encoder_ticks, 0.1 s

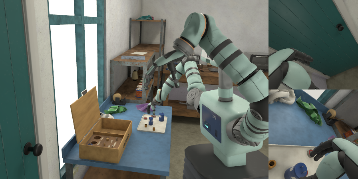R joints 38 132 -85 125 50 -41 135, 239 -616 93, 0 0 -100, 34 -94 0, 48, tips 12 9 104, 18 69 105, 4 69 105. L joints 140 79 -78 80 145 -126 78, 465 289 568, 0 0 -100, -100 0 0, 81, tips 13 10 103, 18 -89 104, 3 -90 105. Torso joints 221. Base. Camera 683 955 758, -19 -94 -28, -98 19 3
2478,3553,1081,3471,2616,1576,3582,48,12,9,104,18,69,105,4,69,105,3645,2951,1160,2963,3698,616,2934,81,13,10,103,18,-89,104,3,-90,105,221,0,0,2048

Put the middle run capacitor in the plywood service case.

2479,3546,1076,3469,2607,1573,3591,48,12,9,104,18,70,105,4,68,105,3645,2951,1160,2963,3698,616,2934,81,13,10,103,18,-89,104,3,-90,105,221,0,0,2048
